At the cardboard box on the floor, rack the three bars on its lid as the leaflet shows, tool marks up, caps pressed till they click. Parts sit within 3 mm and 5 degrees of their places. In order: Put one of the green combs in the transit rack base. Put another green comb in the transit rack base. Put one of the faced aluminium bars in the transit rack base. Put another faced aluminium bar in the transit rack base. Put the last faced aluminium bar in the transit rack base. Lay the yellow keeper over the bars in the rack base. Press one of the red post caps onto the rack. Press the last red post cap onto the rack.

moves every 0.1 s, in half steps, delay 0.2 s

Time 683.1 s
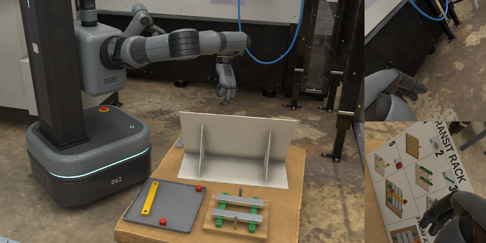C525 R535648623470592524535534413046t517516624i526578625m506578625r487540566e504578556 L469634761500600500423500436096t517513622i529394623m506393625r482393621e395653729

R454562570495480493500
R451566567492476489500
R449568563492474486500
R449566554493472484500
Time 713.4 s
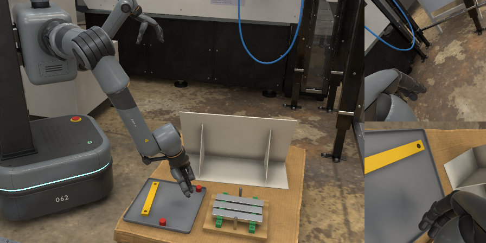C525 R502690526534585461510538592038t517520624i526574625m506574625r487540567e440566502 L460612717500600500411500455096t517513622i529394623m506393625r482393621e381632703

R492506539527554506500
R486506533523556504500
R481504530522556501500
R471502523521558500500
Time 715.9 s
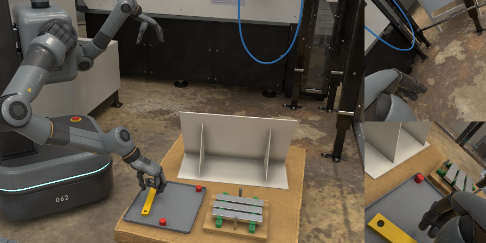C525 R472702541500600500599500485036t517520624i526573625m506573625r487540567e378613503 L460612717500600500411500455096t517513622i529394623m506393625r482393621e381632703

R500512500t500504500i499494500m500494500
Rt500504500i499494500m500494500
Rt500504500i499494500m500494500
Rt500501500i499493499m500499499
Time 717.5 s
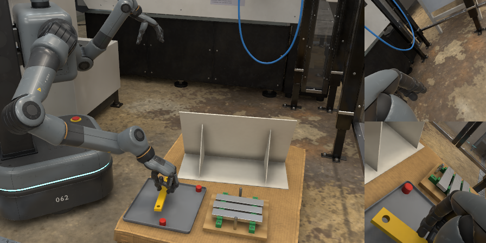C525 R489695536500600500599501484018t517527623i525561624m506561624r487541559e393611499 L460612717500600500410500455096t517513622i529394623m506393625r482393621e381632703

R602468472501502498500i499484494r500501499e579490498
R603470471501502498500e576490503
R602472470498504499500e577492509
R602472470498504499500
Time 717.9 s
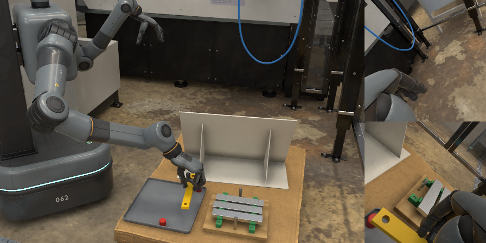C525 R512689530500600500598500482018t517527623i525561624m506561624r487542557e410608498 L460612717500600500411500455096t517513622i529394623m506393625r482393621e381632703

R602472470
R601472471501502498500
R595474473501504498500
R577480477i499489496m500490496r500501499
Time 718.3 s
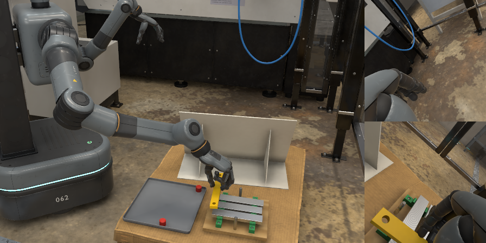C525 R534683523500600500598500480000t518542619i524553622m506553621r487542557e427607503 L460612717500600500411500455096t517513622i529394623m506393625r482393621e381632703

R555486483498502499500t503516493m500493498
R528494491t499491505i500502502m500504505r500498510
R508500498t499493505i500501502m500503505
Rt499496503i500499501m500501503
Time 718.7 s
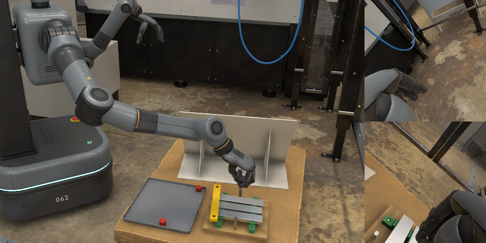C525 R547680520499600500598501479000t517544620i524554623m506550621r487542559e437608508 L460612717500600500411500455096t517513622i529394623m506393625r482393621e381632703

Rt500502502i500497501
R492502502t500494500i501506500m500509500
R476506505500498500500t500488500i501512500m500515500
R463510509500496500500t500483500i501515500m500519500
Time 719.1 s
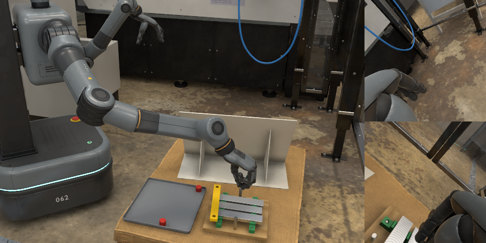C525 R546680520500600500598500479000t517539624i524554625m506553624r487540567e436608508 L460612717500600500411500455096t517513622i529394623m506393625r482393621e381632703

R450512511500494500500t500487500i501513500
R445514513500494500500
R445514513500494500500
R449514513
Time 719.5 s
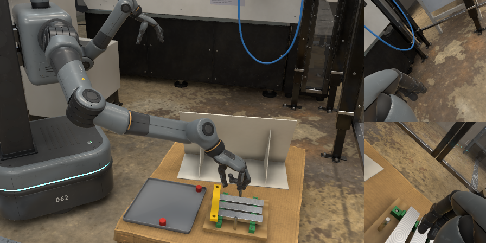C525 R536683522500600500598500482033t517522624i526571625m506572624r487540567e428607503 L460612717500600500410500455096t517513622i529394623m506393625r482393621e381632703

R457512511502496501500
R471508507
R485504503
hold
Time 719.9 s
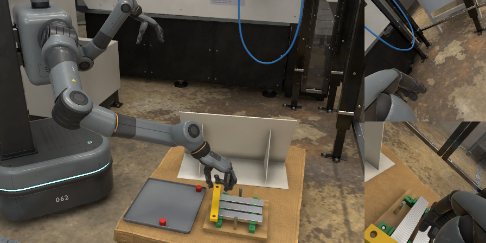C525 R527685524500600500599500485034t517521623i526572625m506572624r487540567e421607500 L460612717500600500410500455096t517513622i529394623m506393625r482393621e381632703

R500500500
hold
R500508500498500499500
R496522500497498496500
R494536499498498495500
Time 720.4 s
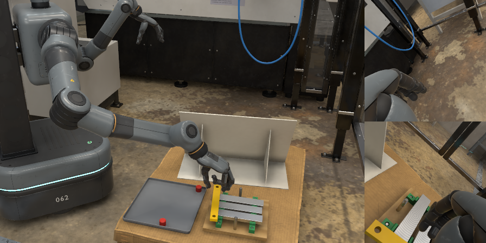C525 R526685524500600500599500485034t517521623i526572625m506572624r487540567e421607500 L460612717500600500411500455096t517513622i529394623m506393625r482393621e381632703

R497542498498500495500
R498540499500500496500
R500530500
R500520500t500506500i500495500m500495500
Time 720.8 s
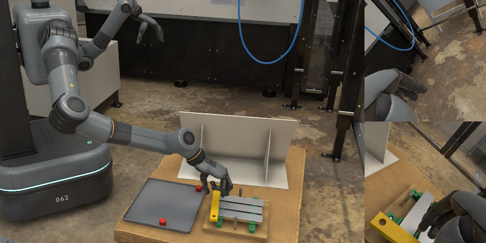C525 R526693524504600499599496485035t517521623i526572625m506572624r487540567e419614503 L460612717500600500411500455096t517513622i529394623m506393625r482393621e381632703

R503508499
R505502498t500505500i500495500m500495500
R505500498t500504500i500495500m500495500
R505500498t500504500i500495500m500495500
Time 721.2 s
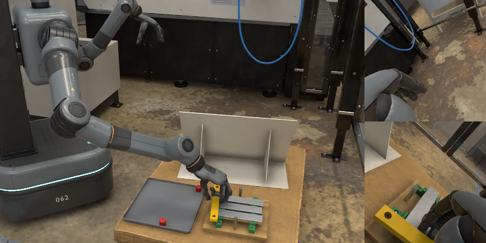C525 R526697524504600499599496486025t517526624i525568625m506568624r487540567e419616505 L460612717500600500411500455096t517513622i529394623m506393625r482393621e381632703

R505500498t500499500i500497500m500495500
Rt501511497i500496498m500496498r500500499
R503500499t503524492i499491497m500492496r500500497
Rt504534486i499485495m500487493
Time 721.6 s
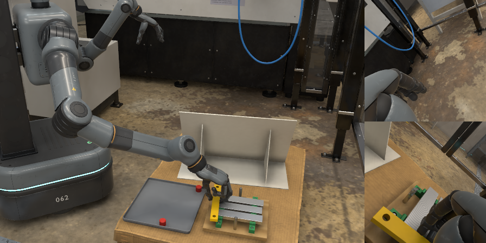C525 R527696524504600499599496486022t517526624i525564625m506564625r487540567e420616505 L460612717500600500411500455096t517513622i529394623m506393625r482393621e381632703

Ri499485495r500500497
Ri499483494m500485493r500500497
Rr500500497
Rr500500497
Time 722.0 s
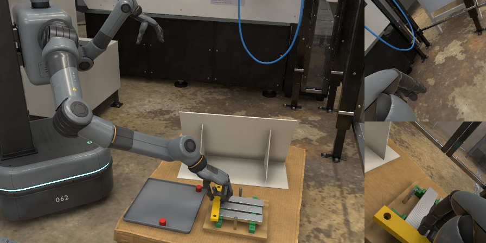C525 R528697524504600499599496486018t517530623i525564624m506564624r487541563e420616505 L460612717500600500411500455096t517513622i529394623m506393625r482393621e381632703

hold
Rr500501497
R500492500
R500478500e501482489
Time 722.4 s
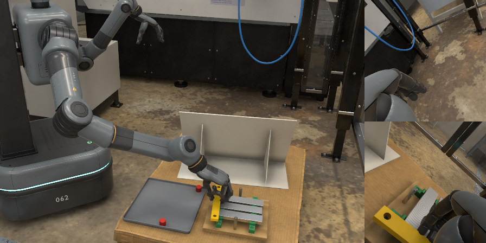C525 R528697524504600499599496486018t517530623i525564624m506564624r487541559e420616505 L460612717500600500411500455096t517513622i529394623m506393625r482393621e381632703

R503462499r500501499e503472483
R507450499e505466482
R521448496500502500500
R539458487500504500500
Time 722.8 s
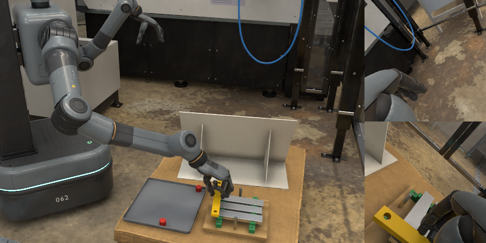C525 R528689524505600499599495486018t517530623i525564624m506564624r487542557e421611502 L460612717500600500411500455096t517513622i529394623m506393625r482393621e381632703

R554472485501506498500
R560480483499508497500
R557486484499508497500
R545492489501506498500
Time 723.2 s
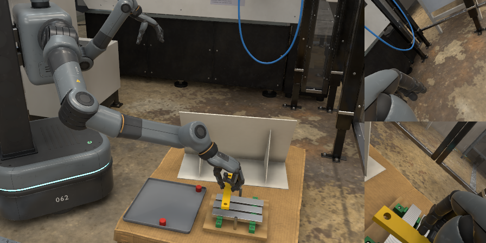C525 R539682520505600499598495481018t517530623i525564624m506564624r486542557e428609504 L460612717500600500411500455096t517513622i529394623m506393625r482393621e381632703

R530494492
hold
hold
hold
